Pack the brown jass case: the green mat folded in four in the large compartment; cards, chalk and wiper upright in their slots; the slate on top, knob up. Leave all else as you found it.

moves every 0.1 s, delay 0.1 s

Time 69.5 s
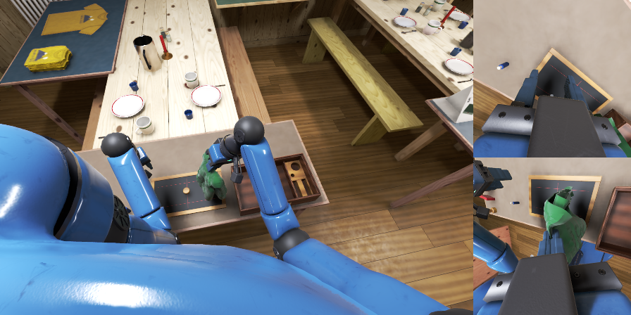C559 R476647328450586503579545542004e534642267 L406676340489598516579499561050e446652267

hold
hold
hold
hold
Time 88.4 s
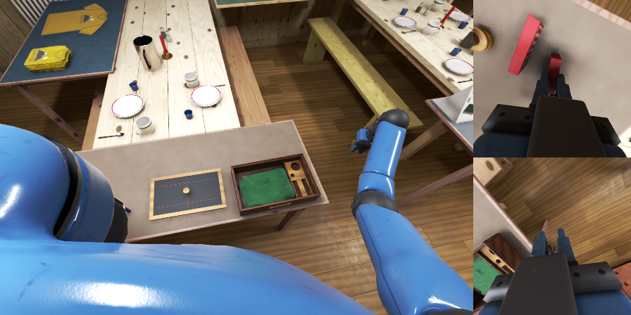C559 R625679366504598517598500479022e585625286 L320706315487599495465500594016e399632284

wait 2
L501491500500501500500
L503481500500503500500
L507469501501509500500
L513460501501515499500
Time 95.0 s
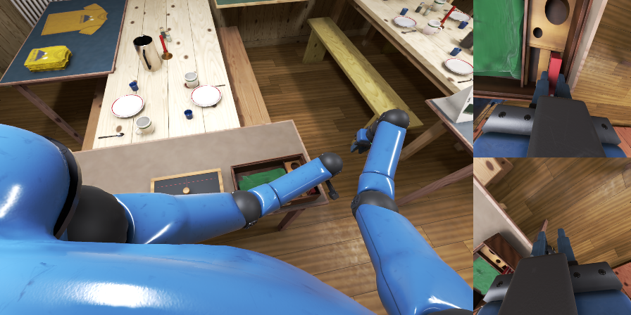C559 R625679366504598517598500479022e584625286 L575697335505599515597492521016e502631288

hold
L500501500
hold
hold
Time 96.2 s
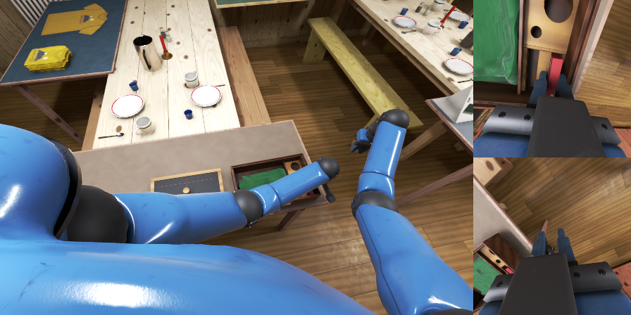C559 R625679366504598517598500479022e584625286 L575702335505599516598492520020e503630288

L496479499
L490476498500500501526
L481473498500499501500
L471473499500497500500
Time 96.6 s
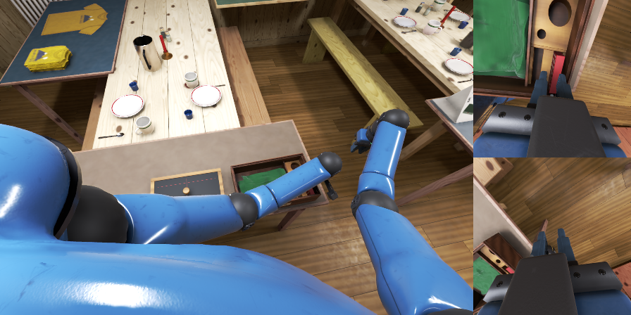C559 R624679366504598517598500479022e584625286 L572693335505599516598492520020e500633287

L459483500499495500500
L450495501499493500500
L447501502499492500500
L446502502499492500500
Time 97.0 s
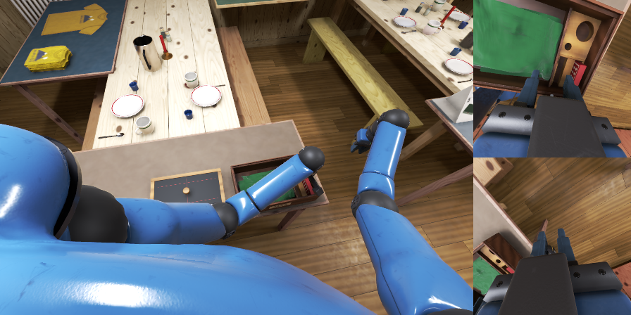C559 R625679366504598517598500479022e585625286 L554687335504599515595492528046e487641283

L446503502499492500500
L447503502499492500500
L447502502499492500500
L447502501499492500500
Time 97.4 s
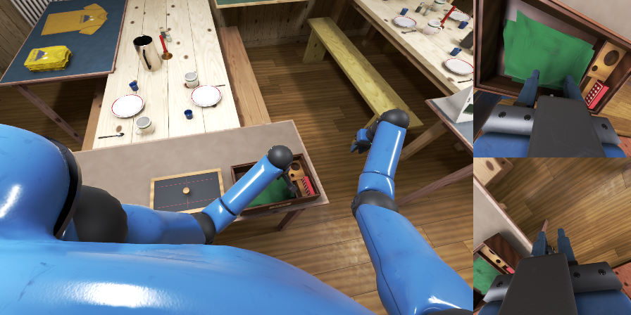C559 R625679366504598517598500479022e584625286 L530688336504599514591491540046e471648277

L447502501499492501500
L447502502499492501500
L447502501499492500500
L447503500499492500500
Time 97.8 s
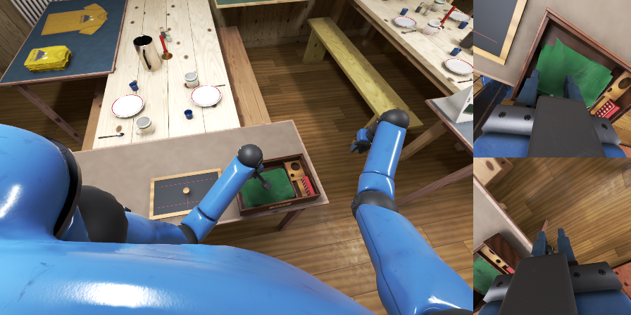C559 R625679366504598517598500479022e585625286 L507689336502599513586492551046e459652270

L447502499499492500500
L447502499499492500500
L447502498499492501500
L447502497499492501500
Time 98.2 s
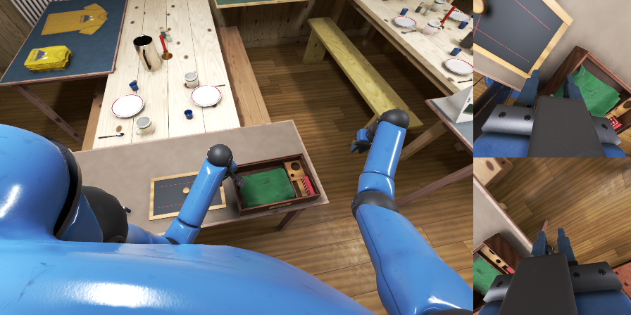C559 R625679366504598517598500479022e585625286 L484690336502599511579492561046e451653261

L447502497499492500500
L448502497500492500500
L447502496500492501500
L447503494499492501500
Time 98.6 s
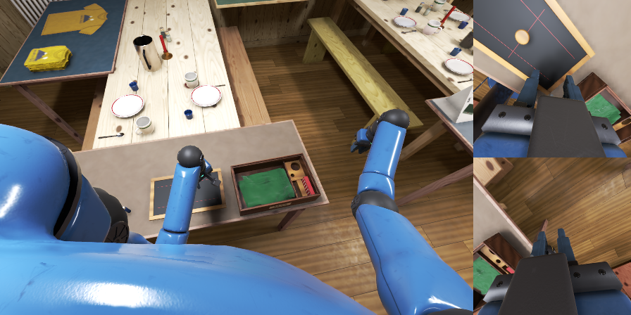C559 R625679366504598517598500479022e585625286 L461690334501599510571492570046e449652252

L447502494499492500500
L447502494499492500500
L447502493499491501500
L447502493499491501500
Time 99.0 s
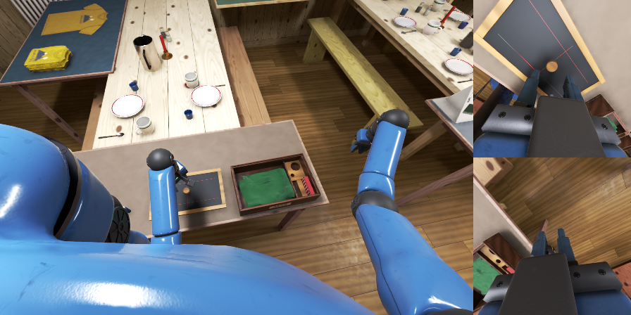C559 R625679366504598517598500479022e584625286 L438691331501600509562493578046e452652250

L447502493499492501500
L447503493499492500500
L447502492499492500500
L447502491499492501500
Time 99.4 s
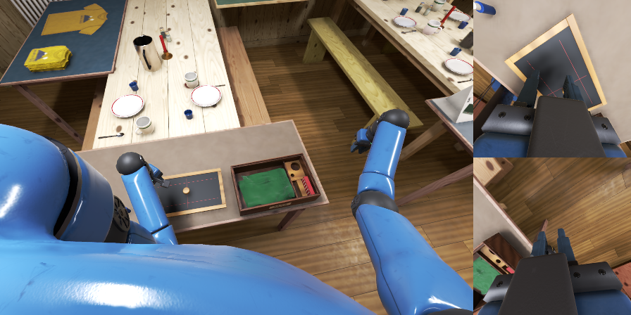C559 R625679366504598517598500479022e584625286 L415692328500600508551493586046e453652254

L447502490498492501500
L447502490498492500500
L447502489499492500500
L447502488499492501500
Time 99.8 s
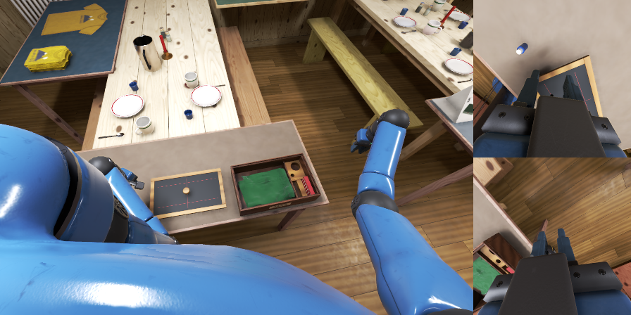C559 R625679366504598517598500479022e584625286 L392693323500600506540495591046e448653263

L447501487499492501500
L448501487499492500500
L448502486499492500500
L448502486499492500500
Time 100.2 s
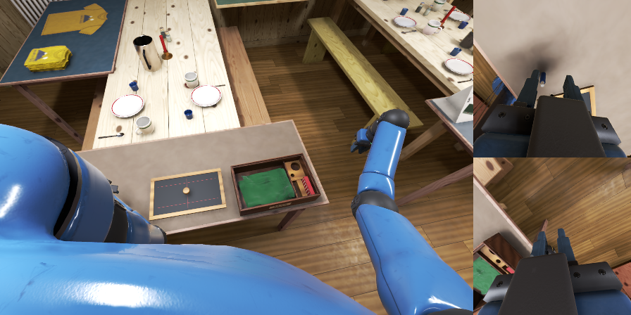C559 R625679366504598517598500479022e584625286 L370694317500600504529496596046e437651270

L448501485499492500500
L449501484498492500500
L449501484498492501500
L449501484499492501500
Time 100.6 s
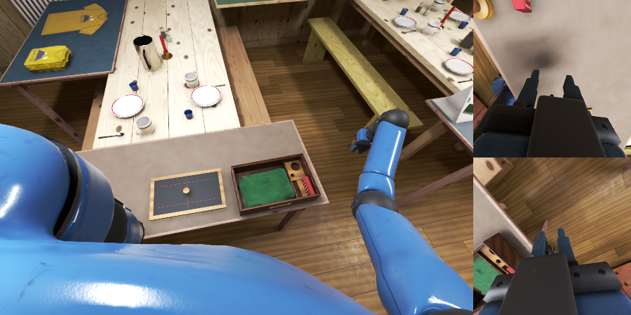C559 R625679366504598517598500479022e585625286 L347695310500600502517498599046e421647274

L450501484499492500500
L450501484499492500500
L452501485499493501500
L456501486499494501500
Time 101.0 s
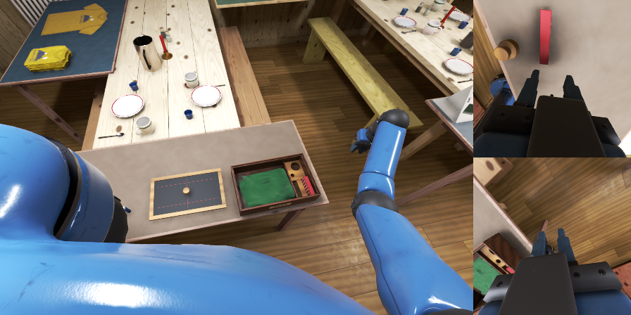C559 R625679366504598517598500479022e585625286 L325696303500600501505499600046e403638276

L467501490500495500500
L478500494500496500500
L489499497
hold
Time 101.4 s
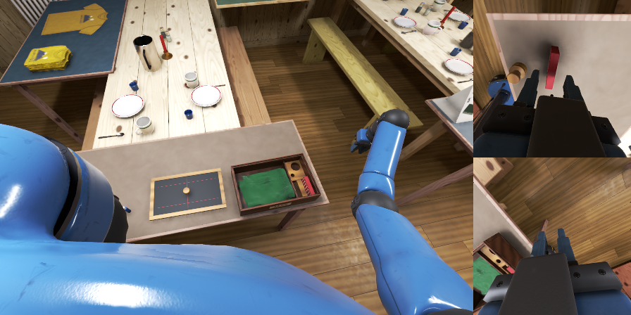C559 R625679366504598517598500479022e585625286 L313696299501600500498500600046e389627277

hold
hold
L502506501
L503512501500499500500
